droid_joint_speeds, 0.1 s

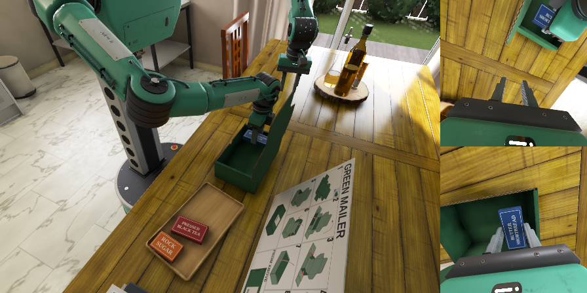R joints 69 10 -95 79 71 -78 67, 574 35 91, -1 0 -100, -8 100 0, 45. L joints 99 39 -119 99 94 -65 -11, 593 215 211, 0 -1 -100, -93 -36 0, 34. Torso joints 731. Base. Camera 823 -589 688, -39 59 -70, 83 56 1

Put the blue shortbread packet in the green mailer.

[-0.26, -0.11, -0.07, -0.34, -0.18, 0.23, -0.13, 0.61, 0.00, 0.01, 0.00, 0.00, 0.00, 0.00, -0.01, 0.69, 0.001, 0.000, 0.000, 0.00]
